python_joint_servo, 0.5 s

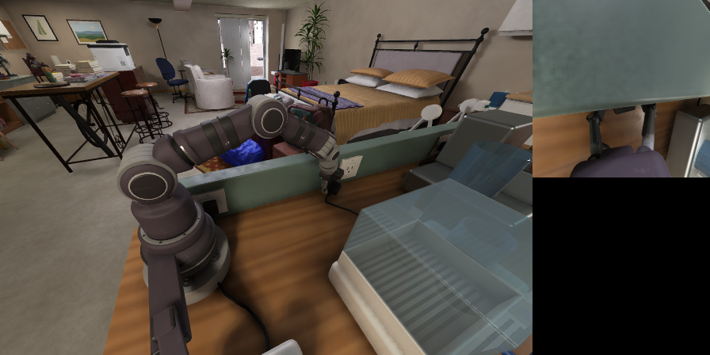R joints 4 66 -4 63 -19 20 -100, 438 21 49, 50 21 -84, 81 24 54, 50. Camera 43 -264 401, 39 70 -60, 87 -49 0
arm.servo_j([0.066, 1.159, -0.065, 1.095, -0.330, 0.341, -1.751])
arm.gripper.move(0.050)

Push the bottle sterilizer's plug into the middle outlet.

arm.servo_j([0.061, 1.252, -0.053, 0.971, -0.317, 0.371, -1.739])
